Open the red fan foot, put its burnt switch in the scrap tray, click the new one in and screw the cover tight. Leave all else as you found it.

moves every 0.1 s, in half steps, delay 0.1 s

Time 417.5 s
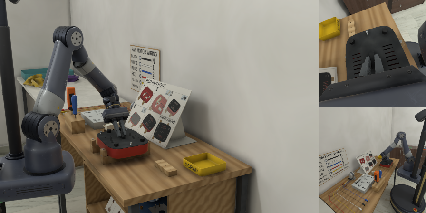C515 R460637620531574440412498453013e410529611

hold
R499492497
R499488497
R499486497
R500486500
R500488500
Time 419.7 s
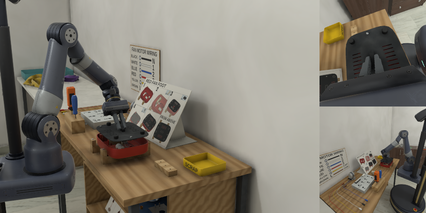C515 R461627616531574440412498453013e405524601

R524492405
R527496397
R528498395
R528498395499500497500
R527498393
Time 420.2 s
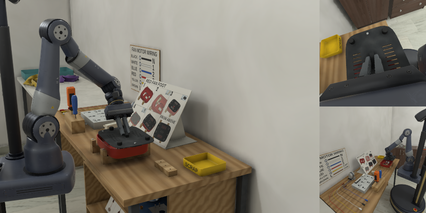C515 R468626589530575441412498453013e402521588

R527498393
R528506395
R525520403
R519550426
R512578455
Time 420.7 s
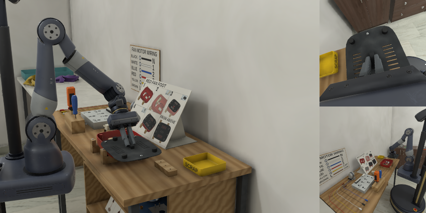C515 R474630562531574441412499453013e406521582

R506590483498500499500
R501584496
R500568500
R500548500
R500530500
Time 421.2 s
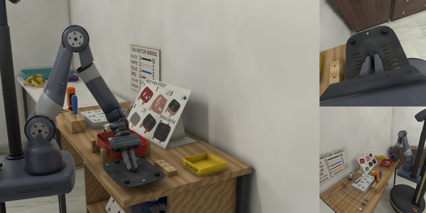C515 R476651558531574440412499453013e427529586

R503518499
R505510498
R505508498
R505506498
R505504498
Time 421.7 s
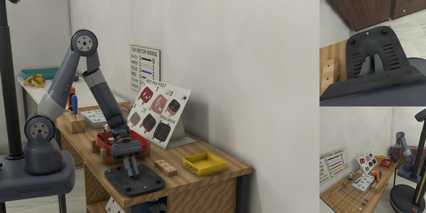C515 R477655558531574440412499453013e432532587

R503504499
R503504499501500498523
R503504499
R503504499
hold
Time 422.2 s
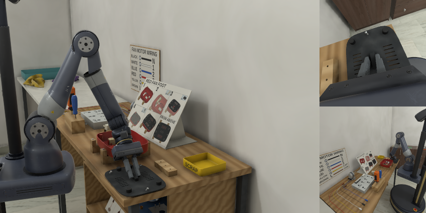C515 R477657557531575441412499453028e433532587

hold
hold
hold
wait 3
R500500500
hold
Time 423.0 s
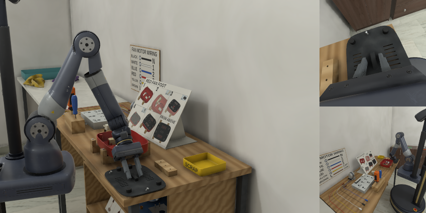C515 R478656558531574441412499453036e433532587

hold
R500478500
R497454501500498500500
R496434505499486502500
R498424512499474502510
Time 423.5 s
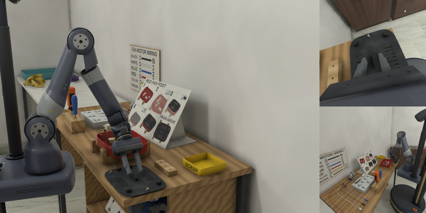C515 R478648558533574442414499449036e423527585

R493424525501466503500
R486432538501464503500
R480444548501464503500
R477458556501464504500
R476474559501464504500
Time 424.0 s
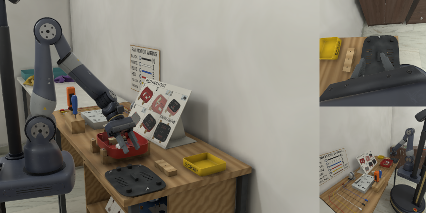C515 R474631569548576456436497424046e396520580

R475482563501462503500
R475490563501464503500
R475496561501464504500
R477500562502464505500
R476500559503464503500
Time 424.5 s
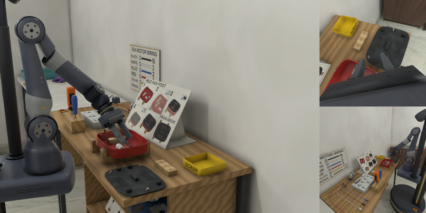C515 R467628587558578475466496406046e383519575

R475502561501462503500
R475502561501462503500
R473502562501464504500
R472500564502464505500
R471502566502462505500
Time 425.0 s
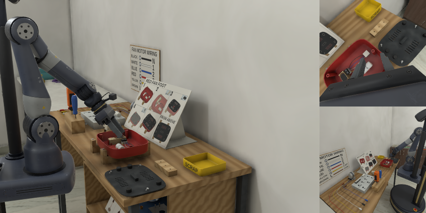C515 R460628604560580497500496400046e379520571

R469502567503462503500
R468504571501464503500
R466508575501464504500
R466514575502466505500
R466518569503468503500
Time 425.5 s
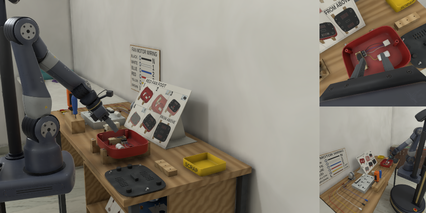C515 R452630624556581518534497406046e381520571

R474524552501472503500
R486526533501480503500
R494518515501490503500
R497506503
hold
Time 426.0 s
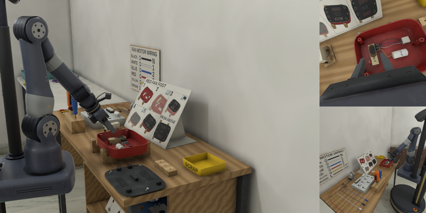C515 R448634632551582526548498412046e386519576

hold
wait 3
R503500499
hold
hold
hold
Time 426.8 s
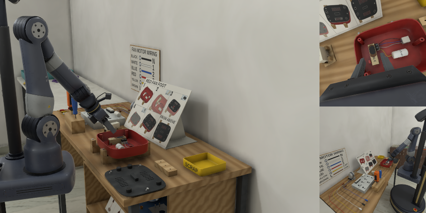C515 R448634632551582526548499412046e386519576

R515514506
R526532512
R526544512
R518546509501500498460
R511538504501500498460
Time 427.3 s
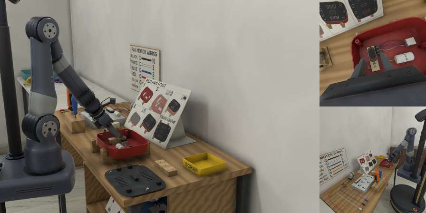C515 R453643634551582526548499412043e396520588

R506528502500500500460
R504514501500500500466
hold
hold
hold
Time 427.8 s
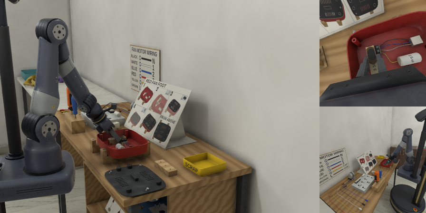C515 R453646635551582526548499412024e400521593

hold
R501496498
R501490498
R501482498
R503476499
R501464498
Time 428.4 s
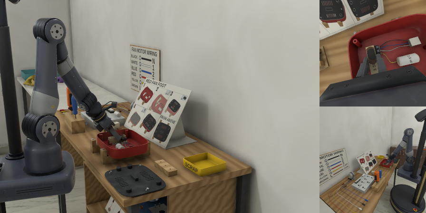C515 R453643635551582526548498412024e397521589

R501454498
R501444496500502500500
R503436497500504500500
R517440489500506500500
R550450474500510500500
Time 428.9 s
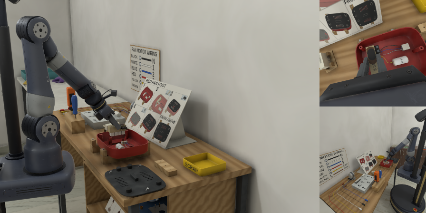C515 R455629634552582525545498411024e385519576

R579464459500516500500
R592478453500520500500
R595490450500522500500
R598496448498524499500
R598498448498524499500
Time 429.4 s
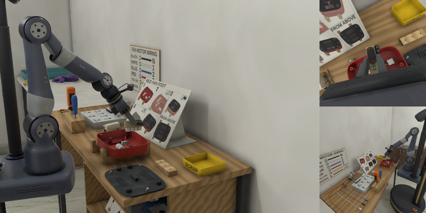C515 R476623623554582517530499405024e389519578

R596498448499524497500
R596498448499526497500
R597500450500528500500
R595500450500528500500
R595500450499528497500
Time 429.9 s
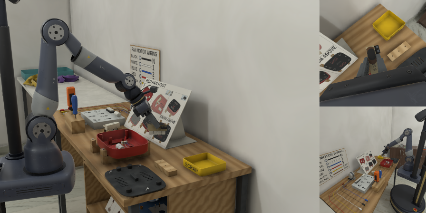C515 R505623608557582502504499400024e408522585

R596500448499528497500
R593500449498526499500
R594500452500526500500
R594504452500524500500
R593512451499522497500
